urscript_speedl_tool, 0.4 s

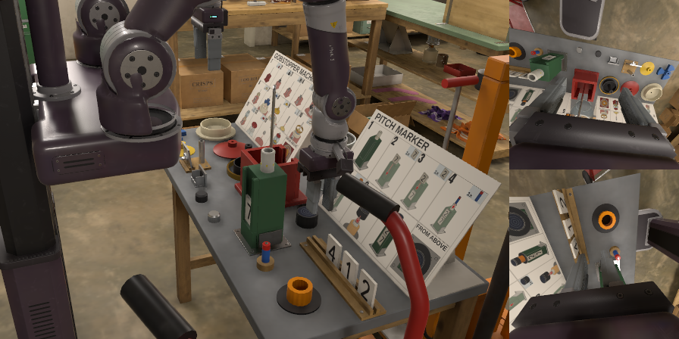R 151 540 876, -2 100 0, -91 -1 -40, 26. L -100 342 1195, 0 100 0, -38 0 92, 94. Base. Camera 743, 2 47 88, 100 -4 0

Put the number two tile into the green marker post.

speedl(in_tool([0.172, -0.120, 0.083, -0.01, -0.01, 0.00]), a=5) # right
rq_move(173) # right
speedl(in_tool([0.000, -0.001, -0.001, 0.00, 0.00, 0.00]), a=5) # left
rq_move(0) # left
set_base([0.000, 0.000, 0.000])
